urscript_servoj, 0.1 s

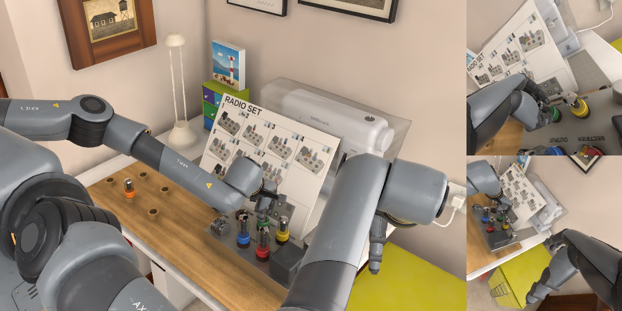R joints -45 81 50 117 98 -61 -10, 438 -500 330, 0 0 -100, 96 29 0, 96, tips 17 -13 122, 29 106 123, 6 107 125, -18 107 121. L joints 81 -3 -97 58 48 -70 105, 597 -190 120, 1 1 -100, -98 -19 -1, 17, tips 17 -28 123, 25 -61 125, 6 -62 124, -14 -42 56. Torso joints 719. Camera -138 -598 874, 68 47 -56, 56 -83 -1
servoj([-0.7855, 1.4147, 0.8674, 2.0345, 1.7022, -1.0573, -0.1718]) # right
rq_move(0) # right
set_thumb([0.017, -0.013, 0.122]) # right
set_index([0.029, 0.106, 0.123]) # right
set_middle([0.006, 0.107, 0.125]) # right
set_ring([-0.018, 0.107, 0.121]) # right
servoj([1.4091, -0.0553, -1.7008, 1.0098, 0.8348, -1.2232, 1.8299]) # left
rq_move(209) # left
set_thumb([0.017, -0.028, 0.123]) # left
set_index([0.025, -0.061, 0.125]) # left
set_middle([0.006, -0.062, 0.124]) # left
set_ring([-0.014, -0.042, 0.056]) # left
set_torso([0.719])

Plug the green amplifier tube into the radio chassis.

servoj([-0.7862, 1.4133, 0.8677, 2.0357, 1.7013, -1.0570, -0.1719]) # right
servoj([1.4108, -0.0538, -1.6988, 1.0129, 0.8339, -1.2250, 1.8294]) # left
rq_move(242) # left
set_thumb([0.017, -0.027, 0.123]) # left
set_index([0.025, -0.062, 0.125]) # left
set_middle([0.006, -0.064, 0.124]) # left
set_ring([-0.013, -0.042, 0.056]) # left
